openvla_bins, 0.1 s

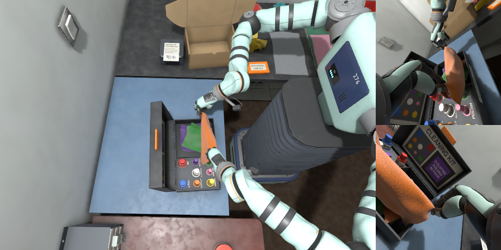R 53 -56 845, -15 41 90, -97 13 -22, 0, tips 11 34 105, 19 41 105, 5 37 105. L 88 121 740, -10 25 96, 51 85 -17, 0, tips 11 -31 104, 18 -40 105, 4 -34 103. Base. Camera 870, 2 -39 -92

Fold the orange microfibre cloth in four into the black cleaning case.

124 129 130 128 126 128 0 128 128 128 128 128 128 128 128 128 125 129 129 128 128 128 1 128 128 128 128 128 128 128 128 128 128 128 128
